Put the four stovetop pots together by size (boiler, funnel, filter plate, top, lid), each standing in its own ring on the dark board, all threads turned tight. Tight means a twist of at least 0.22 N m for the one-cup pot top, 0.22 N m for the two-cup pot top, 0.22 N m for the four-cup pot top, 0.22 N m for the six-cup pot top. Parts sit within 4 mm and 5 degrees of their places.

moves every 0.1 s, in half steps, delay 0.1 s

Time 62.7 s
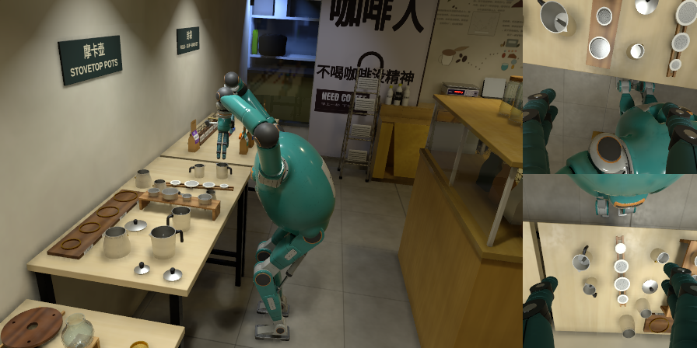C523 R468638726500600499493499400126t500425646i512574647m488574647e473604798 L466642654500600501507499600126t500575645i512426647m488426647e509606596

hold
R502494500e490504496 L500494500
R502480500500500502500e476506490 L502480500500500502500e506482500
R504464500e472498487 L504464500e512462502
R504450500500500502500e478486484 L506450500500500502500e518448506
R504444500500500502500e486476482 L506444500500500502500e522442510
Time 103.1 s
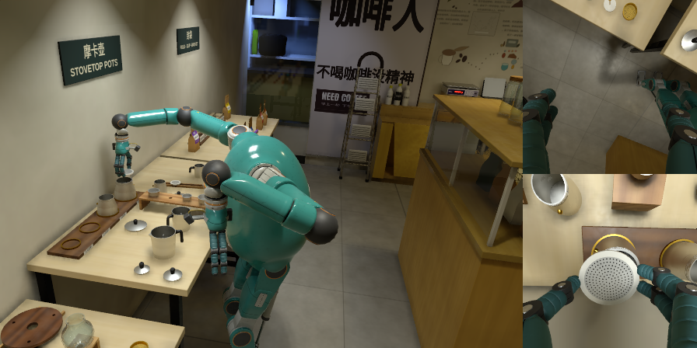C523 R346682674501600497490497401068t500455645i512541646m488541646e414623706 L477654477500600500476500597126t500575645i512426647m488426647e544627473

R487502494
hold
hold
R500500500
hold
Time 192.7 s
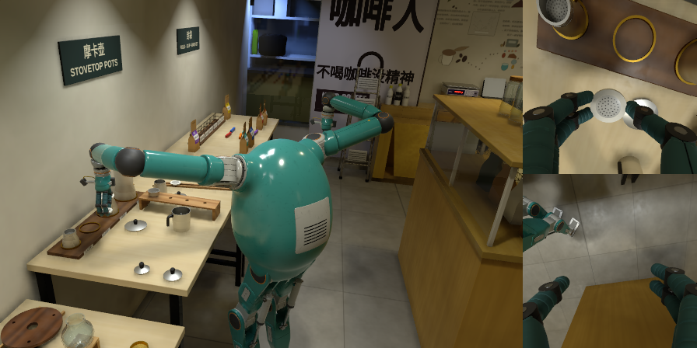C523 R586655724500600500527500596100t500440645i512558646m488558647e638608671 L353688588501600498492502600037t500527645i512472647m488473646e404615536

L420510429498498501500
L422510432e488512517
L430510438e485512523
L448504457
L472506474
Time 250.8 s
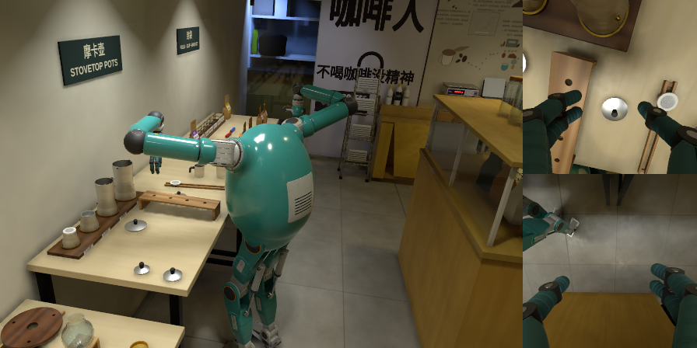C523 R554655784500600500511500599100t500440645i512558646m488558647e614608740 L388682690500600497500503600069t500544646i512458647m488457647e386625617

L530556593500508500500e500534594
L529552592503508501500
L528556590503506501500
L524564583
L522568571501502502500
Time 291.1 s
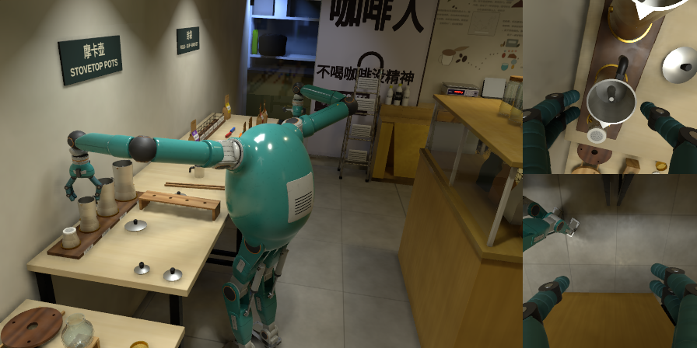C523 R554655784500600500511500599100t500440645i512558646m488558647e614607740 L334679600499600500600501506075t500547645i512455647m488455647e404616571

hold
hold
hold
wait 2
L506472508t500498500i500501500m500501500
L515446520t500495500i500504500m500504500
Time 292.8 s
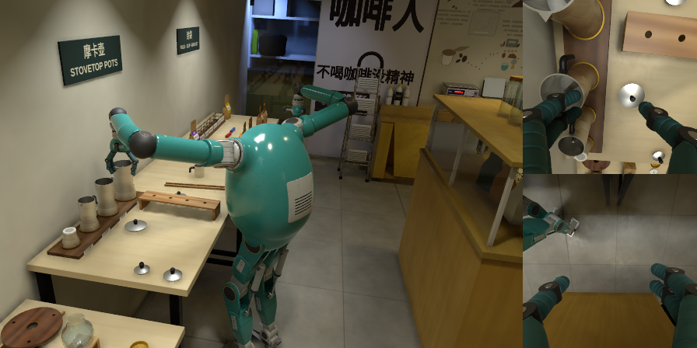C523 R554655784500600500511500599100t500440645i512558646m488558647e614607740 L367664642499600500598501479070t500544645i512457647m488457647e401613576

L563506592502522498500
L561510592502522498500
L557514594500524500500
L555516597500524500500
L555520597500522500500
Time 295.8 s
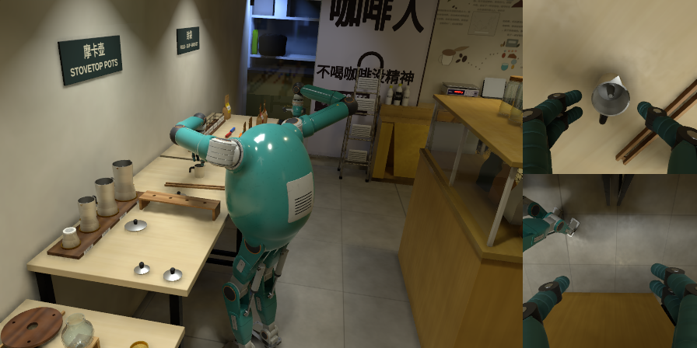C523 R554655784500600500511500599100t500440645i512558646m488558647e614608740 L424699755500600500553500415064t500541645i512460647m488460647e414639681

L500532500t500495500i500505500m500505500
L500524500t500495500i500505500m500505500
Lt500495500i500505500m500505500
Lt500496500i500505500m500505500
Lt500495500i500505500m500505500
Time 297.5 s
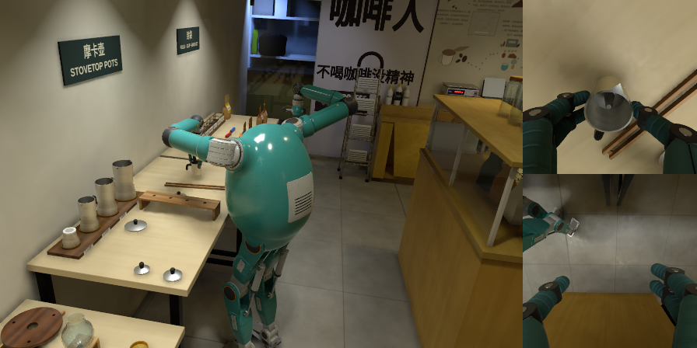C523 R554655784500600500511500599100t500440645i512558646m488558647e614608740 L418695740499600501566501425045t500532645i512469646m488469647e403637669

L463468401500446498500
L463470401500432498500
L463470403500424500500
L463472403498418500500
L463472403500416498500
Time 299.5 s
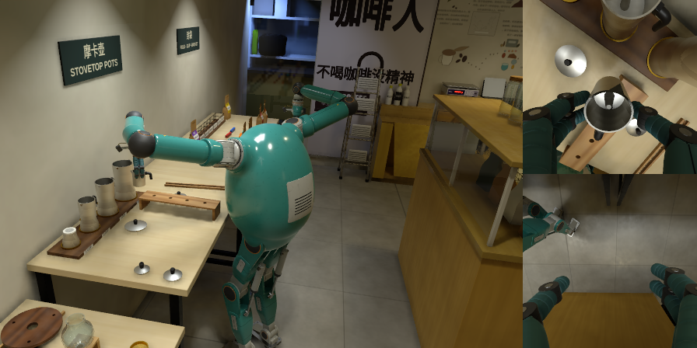C523 R554655784500600500511500599100t500440645i512558646m488558647e614607740 L372668639500600500450500586045t500532645i512469646m488469647e404612571

L443484410500418500500
L439484410500416502500
L440486412498416500500
L440488414498418500500
L438488412498418500500
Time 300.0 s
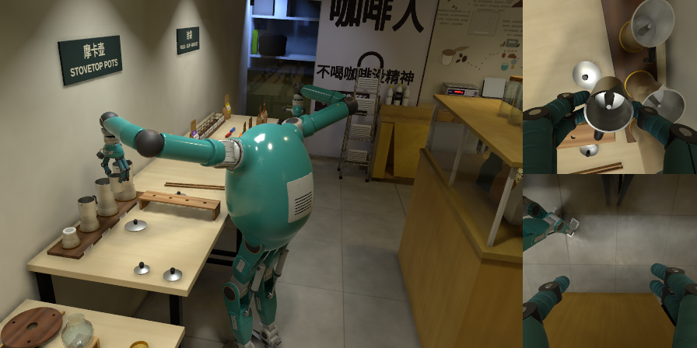C523 R554655784500600500511500599100t500440645i512558646m488558647e614607740 L356664615501600500403501526045t500532645i512469646m488469647e412608565

L438486412500418502500
L438486414500420502500
L438488414498424502500
L438492414498436500500
L438500412498450500500
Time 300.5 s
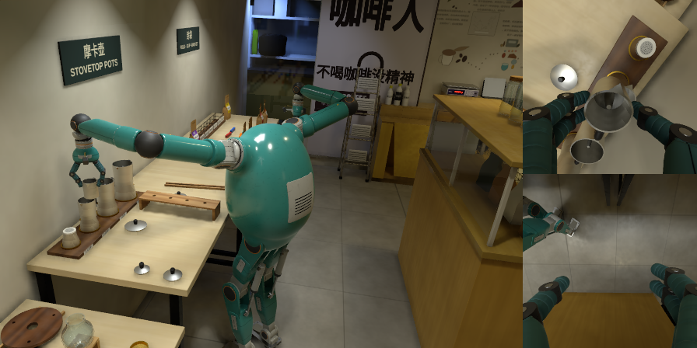C523 R554655784500600500511500599100t500440645i512558646m488558647e614607740 L339661591501600500410501456045t500532645i512469646m488469647e409610566

L442522418498466502500
L448546427498478502500
L463570449e473524521
L477580471
L490560488
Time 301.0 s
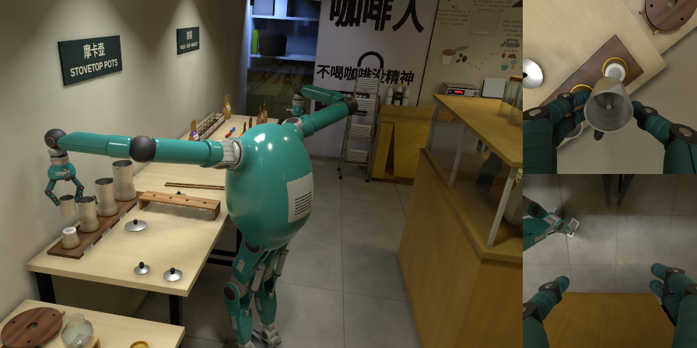C523 R554654784500600500511500599100t500440645i512558646m488558647e615607740 L328675574500600500420501440045t500532645i512469646m488469647e402617572

L498538496500500500500
L500514500
hold
hold
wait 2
L510514486
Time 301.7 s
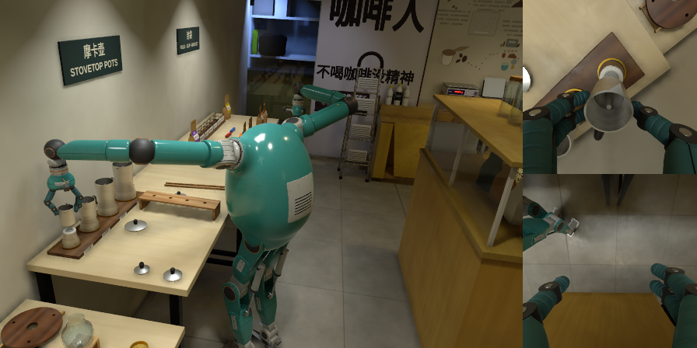C523 R554655784500600500511500599100t500440645i512558646m488558647e614607740 L327680574501600500420501440045t500532645i512469646m488469647e402619572

L515528474
L511532480
L504528494
L500524500
L500520500
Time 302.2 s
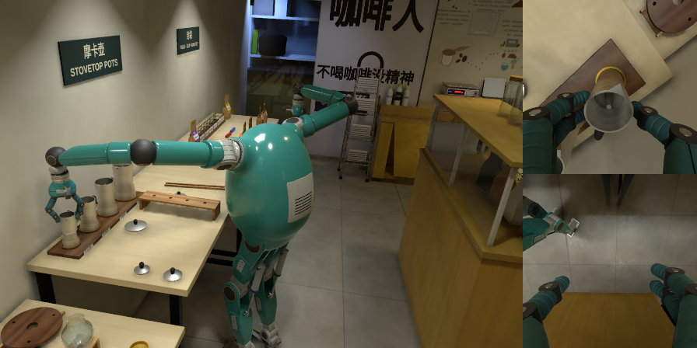C523 R554655784500600500511500599100t500440645i512558646m488558647e614607740 L329687570500600500420500440045t500532645i512469646m488469647e403619570

L500510500
hold
hold
hold
L500510502500506500500
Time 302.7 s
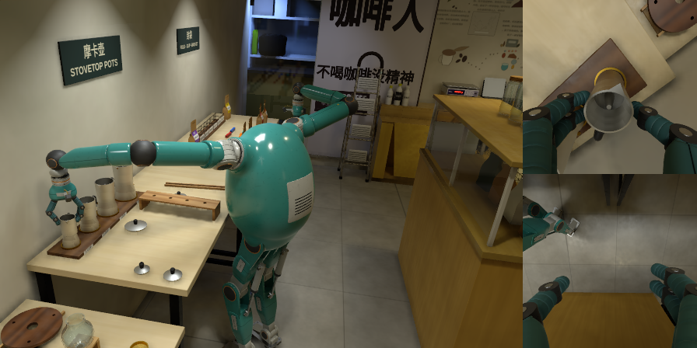C523 R554655784500600500511500599100t500440645i512558646m488558647e614607740 L329688570500600500420500440045t500532645i512469646m488469646e403619570

L500512502500516500500
L500512504500542498500
L498512504500570498500
L498512504500596498500
L500512504500610500500
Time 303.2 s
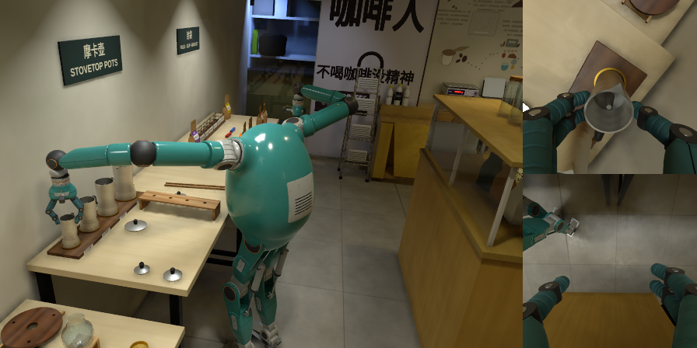C523 R555655784500600500511500599100t500440645i512558646m488558647e614607740 L330688569500600500401500484045t500532645i512469646m488469646e403620570

L500512506500614500500
L500512506500616498500
L500512506500618498500
L500512504500616498500
L500512504500616498500
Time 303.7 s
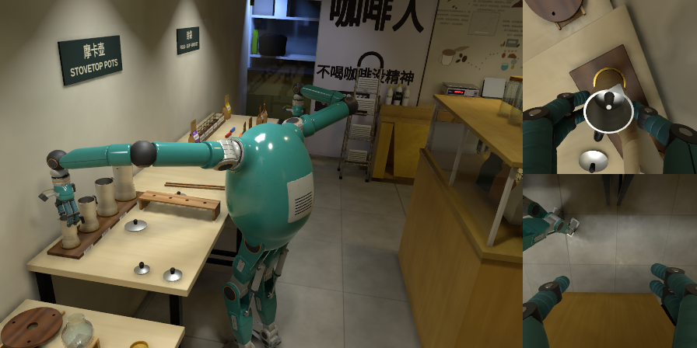C523 R555655784500600500511500599100t500440645i512558646m488558647e614607740 L330688570500600499445501584045t500531645i512469646m488469646e404620569

L500512504502618498500
L500512504502618500500
L500512504500616500500e500498498
L500512504500616498500e500494504
L500512504500616498500e496498502
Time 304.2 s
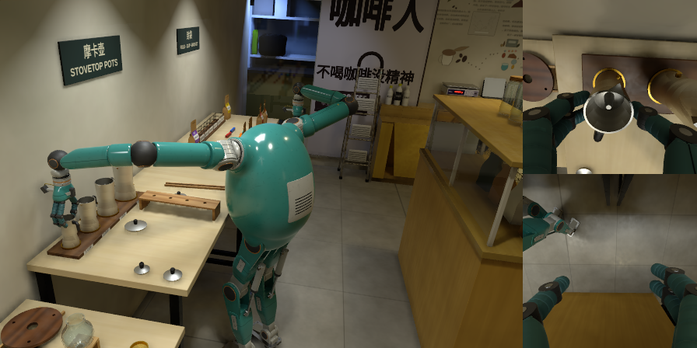C523 R555655784500600500511500599100t500440645i512558646m488558647e614607740 L330689570499600499537501593045t500531645i512469646m488469646e404619569

L500512504502616498500
L500512502502614498500
L500512504500600498500
L498510504500580500500
L498504504500550500500
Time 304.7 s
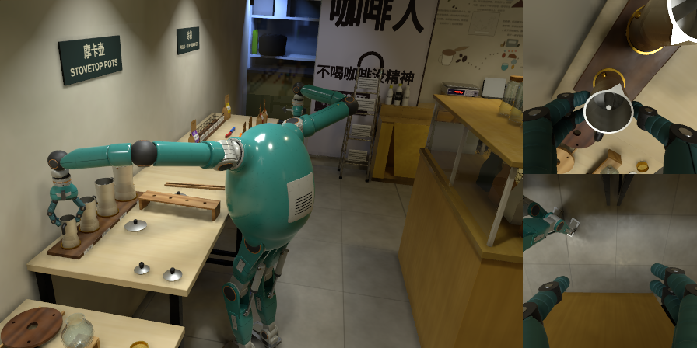C523 R555655784500600500511500599100t500440645i512558646m488558647e614607740 L330689570499600500596501527045t500531645i512469646m488469646e404619568

L498500504500526498500
L500500504
hold
hold
L500500500
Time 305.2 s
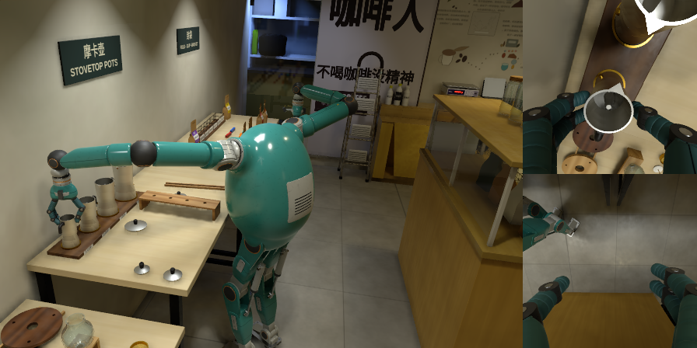C523 R554655784500600500511500599100t500440645i512558646m488558647e614607740 L330688570499600499599501516045t500531645i512469646m488469646e404619569

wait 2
Lt500482495i500515497m500515497
Lt500494499i500505499m500505499
Lt500501500i500499500m500499500
L500500502502496500500t500502500i500498500m500498500
L500490502502486500500t500503500i500497500m500497500
L500478500500470500500t500504500i500496500m500496500
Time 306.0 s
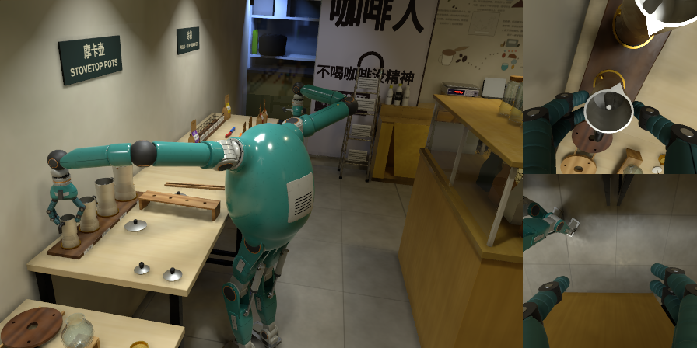C523 R554655784500600500511500599100t500440645i512558646m488558647e614607740 L330688570500600500598500520051t500534645i512466646m488466647e404619569

L500470498500436500500t500505500i500495500m500495500
L500472498500404500500i500497500
L498482500498390500500m500498500
L498494500498386500500
L500502500500386500500
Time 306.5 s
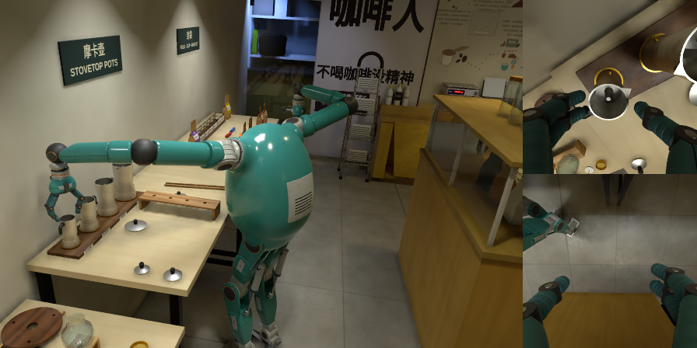C523 R554655784500600500511500599100t500440645i512558646m488558647e614607740 L330682570500600499551501586059t500539645i512463646m488462647e404618569

L500502498500386500500
L500500498500386500500
L500500500500388500500
L500500500500386500500
L500502500498386500500
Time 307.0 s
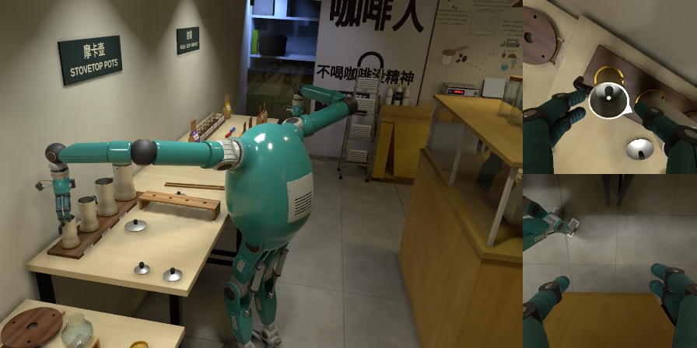C523 R554655784500600500511500599100t500440645i512558646m488558647e614607740 L330682570500600500451500587060t500539645i512463646m488462647e404618569

L500502500498386500500
L500500500500386500500
L500500500500386502500
L500500498500386500500
L502500498500388500500
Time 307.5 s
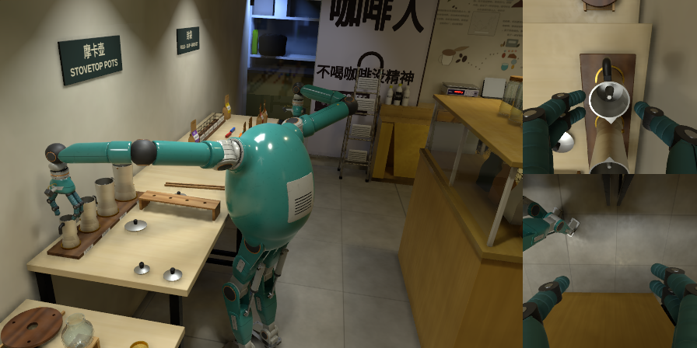C523 R554655784500600500511500599100t500440645i512558646m488558647e614607740 L330682570500600500400500500060t500539645i512463646m488462647e404618569

L500500500500388500500
L500500500500386500500
L500500502500386500500
L502500500500386500500
L502500500500386500500e502488502
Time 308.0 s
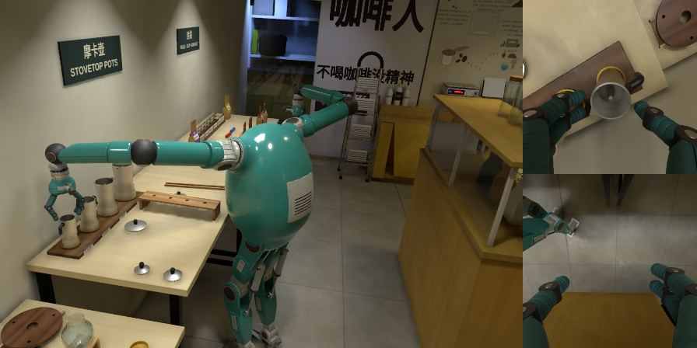C523 R554655784500600500511500599100t500440645i512558646m488558647e614607740 L330682570500600501450501413060t500539645i512463646m488462647e404618569

L500500500500386500500
L500500502500386500500
L500500500500386500500
L500502500500386500500
L500510500500386500500
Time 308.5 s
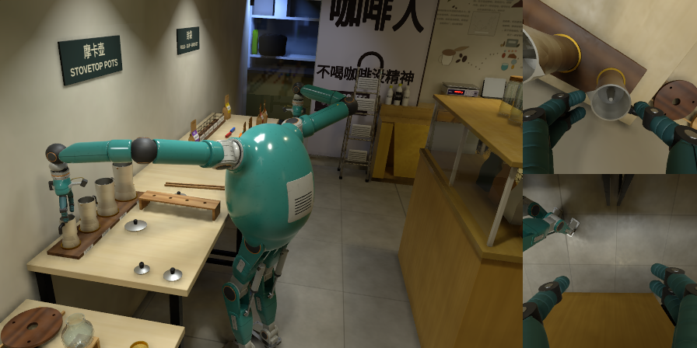C523 R554655784500600500511500599100t500440645i512558646m488558647e614607740 L330682570500600501551501414060t500539645i512463646m488462647e405617569

L500520500500392500500
L500528500500418500500
L500530502500450500500
L500520500500476500500
hold
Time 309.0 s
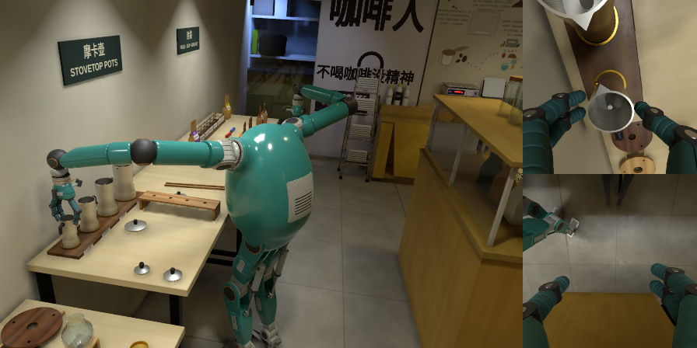C523 R554655784500600500511500599100t500440645i512558646m488558647e614607740 L330688570500600500592500461060t500539645i512463646m488462647e404618569

L500500500
hold
Lt500496500i500504500m500504500
Lt500495500i500505500m500505500
L500500500500502500500
Lt500495500i500505500m500505500
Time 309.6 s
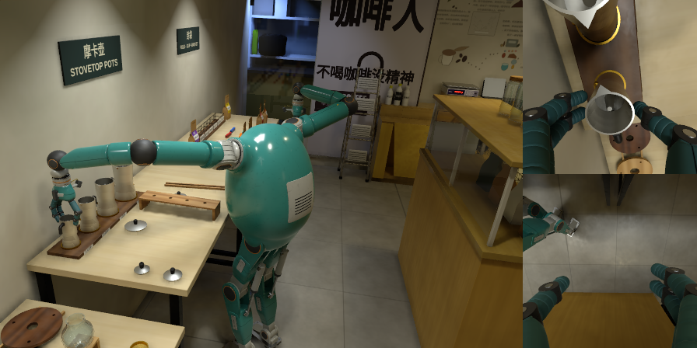C523 R554655784500600500511500599100t500440645i512558646m488558647e614607740 L330688570500600501592500461052t500535645i512466646m488466647e404618569

Lt500495500i500505500m500505500
Lt500501500m500505500
Lt500499500i500500501m500501500
Lt500490498i500506499m500507499
Lt500480495i500512497m500513497
Lt500474492i500518495m500519495
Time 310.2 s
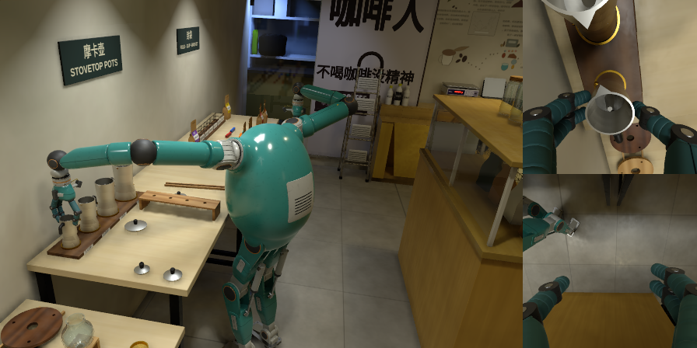C523 R554655784500600500511500599100t500440645i512558646m488558647e614607740 L330689570500600501592500461046t500532645i512470646m488468647e404618569

Lt500476493i500518495
L500506500500506500500t500476493i500519495m500520495
L500512500500516500500
L500512500500542500500
L500512500500570500500
L500512500500594498500
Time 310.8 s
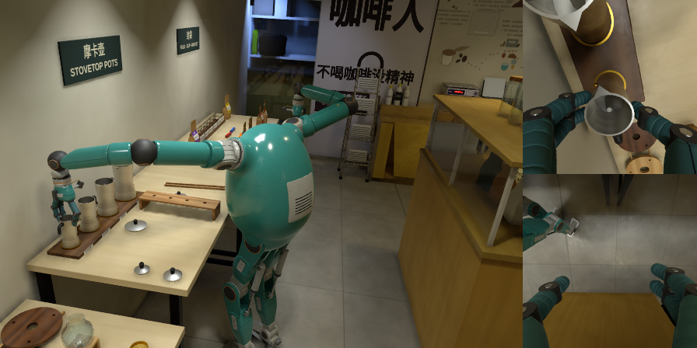C523 R555655784500600500511500599100t500440645i512558646m488558647e614607740 L330689570499600501581501442045t500532645i512470646m488468646e404618569

L500512500500608498500
L500512500500614500500
L500510500500616500500
L498510500500616498500
L498512500500616498500
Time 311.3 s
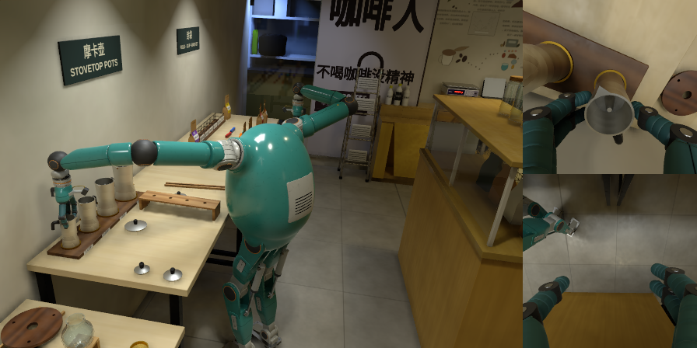C523 R555655784500600500511500599100t500440645i512558646m488558647e614607740 L330689569500600501496501400045t500532645i512470646m488469646e404619569

L498512502500616500500
L498510502500618500500
L498510502500618498500
L498512502500616498500
L498512504500616498500
